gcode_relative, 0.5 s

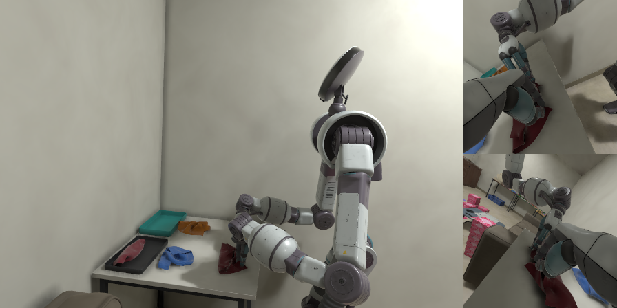R 415 -21 51, -1 42 -91, -1 91 42, 0, tips 21 54 151, 30 67 154, 6 64 152. L 400 87 29, 1 -4 -100, -18 98 -4, 0, tips 22 -51 151, 30 -70 153, 6 -72 153. Base. Camera 266 1400 704, 16 -98 -14, -98 -17 6

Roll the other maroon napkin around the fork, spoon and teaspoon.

T1 G91 G1 X19.7 Y-3.0 Z16.4 A-3.9 B-0.2 C-0.1 S0.0
T2 G91 G1 X14.3 Y11.0 Z24.2
